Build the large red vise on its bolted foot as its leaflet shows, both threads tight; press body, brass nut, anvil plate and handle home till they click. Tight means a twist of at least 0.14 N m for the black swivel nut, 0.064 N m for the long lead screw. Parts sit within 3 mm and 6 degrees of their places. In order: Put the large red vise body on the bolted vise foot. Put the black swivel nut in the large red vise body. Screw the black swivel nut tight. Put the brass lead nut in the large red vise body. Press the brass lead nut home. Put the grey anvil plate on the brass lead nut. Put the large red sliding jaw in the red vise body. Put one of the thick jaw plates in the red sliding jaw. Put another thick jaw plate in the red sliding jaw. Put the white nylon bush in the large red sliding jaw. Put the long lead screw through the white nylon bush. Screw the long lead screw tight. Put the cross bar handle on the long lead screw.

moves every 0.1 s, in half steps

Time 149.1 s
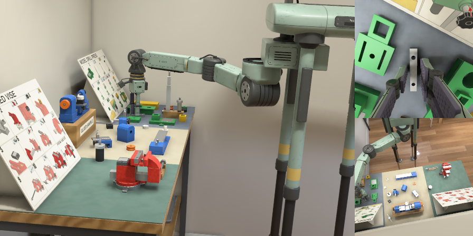C513 R460628805500600500467500594021e541570765

R500500500
hold
hold
hold
hold
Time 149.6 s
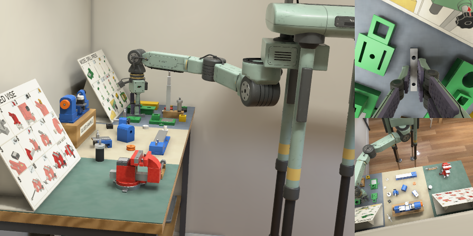C513 R460627805500600500467500595012e541570765

hold
hold
hold
R500474498
R503442494
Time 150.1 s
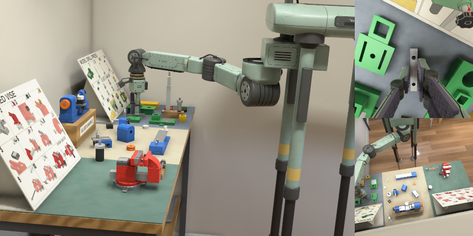C513 R460626805500600500467500595011e541569765

R507412481
R512402463
R514412433
R518430408
R519450390e545482509
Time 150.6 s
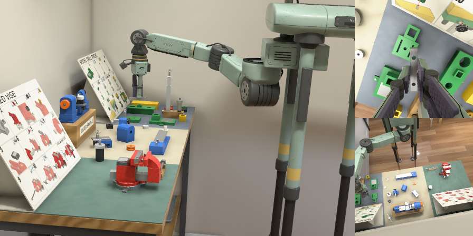C513 R463604792499600501467499595011e549558766

R520464380
R516476377
R515482375
R513484373
R513488373496498499500
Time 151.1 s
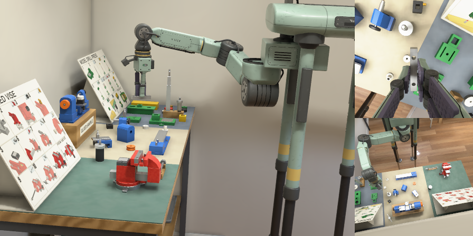C513 R468597759499600501467498595011e556554767

R511490374498494502500
R509492374499490504500
R509492372502482510500
R507494372506478515500
R507494370505476519500
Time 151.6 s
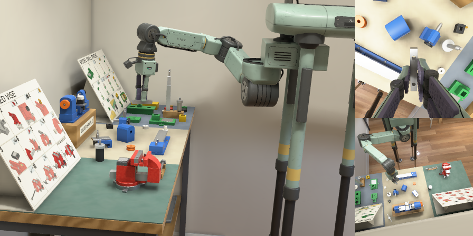C513 R471594725492600504457493590011e554550765

R505496371505474521500
R505496373503472519500
R507496370502470516500
R505498369498470512500
R505500371497470508500e426494469
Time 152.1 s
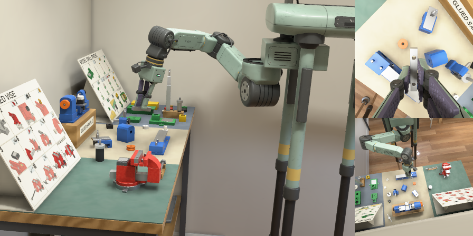C513 R473594691476597503437482576011e543546760

R505500371495470503500e417494459
R507500370496470501500e415490449
R507500374497470504500
R505502373497468506500
R505502373498468502500
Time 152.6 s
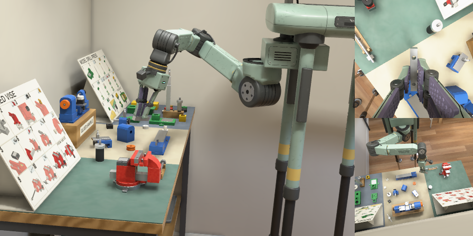C513 R475594657473596494419480555011e520542746

R506504376498468498500e409514418
R509506372502468488500e398532400
R509508374507468481500e407522381
R508508376514468476500e421506365
R508510376516468474500
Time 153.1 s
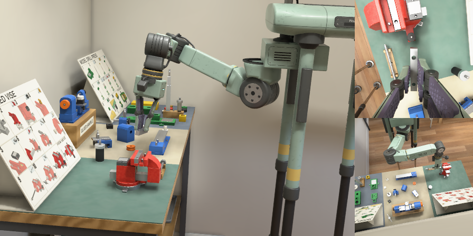C513 R477596623488599493405491528011e496546716

R508512376513472480500
R507516384508478487500
R507522414503488496500
R504526446500496500500
R500516476
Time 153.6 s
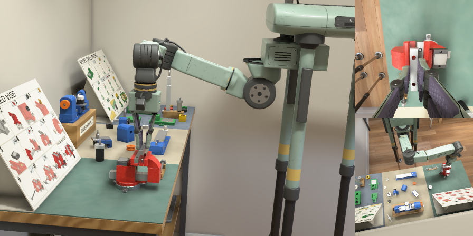C513 R480601597500600501401500512011e488548686

R499506494
hold
hold
hold
R500500500500498500500
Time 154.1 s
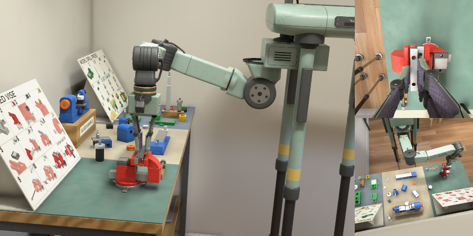C513 R479602596500600500401500512011e488549686

R500502500
R500504500
R500506500
R500506500
R502506500
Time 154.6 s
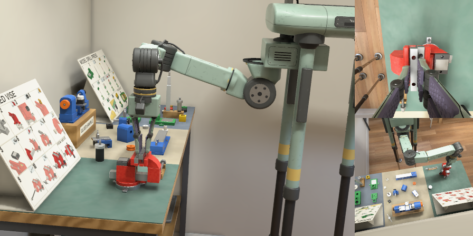C513 R479603596500600500401500511011e488549686

R502508500
R502510500
hold
R500502500
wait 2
R500500500500500500510
